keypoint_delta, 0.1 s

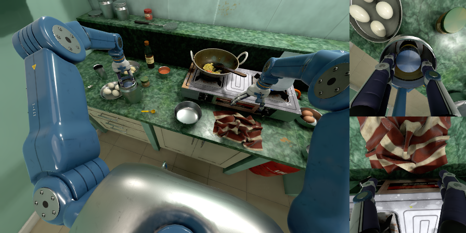R 397 524 409, 0 100 0, -95 0 32, 126, tips 0 -75 146, 12 74 147, -12 74 147. L -301 505 582, -5 100 -2, 93 5 37, 59, tips 0 39 156, 12 -36 158, -12 -36 158. Camera 1465, -1 84 54, 100 1 0

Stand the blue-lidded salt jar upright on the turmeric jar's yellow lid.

R500500500500500500500500500 L500484500503500501495499497t500500500i500500500m500500500
